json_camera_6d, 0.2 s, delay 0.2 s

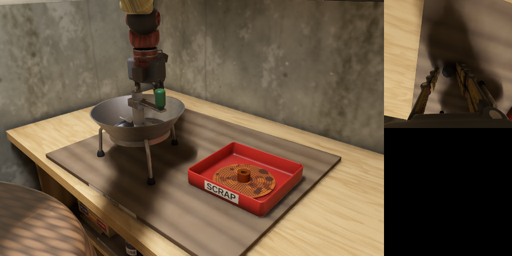R -117 -19 954, 2 92 40, 90 16 -40, 48. Camera 405, -2 -91 -40
{"arm": {"position": [-0.117, -0.019, 0.954], "rotation": [0.430, -0.365, 0.825, 0.903, 0.157, -0.401], "gripper": 0.048}}

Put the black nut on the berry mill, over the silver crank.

{"arm": {"position": [-0.118, -0.016, 0.955], "rotation": [0.430, -0.367, 0.825, 0.903, 0.157, -0.401], "gripper": 0.018}}
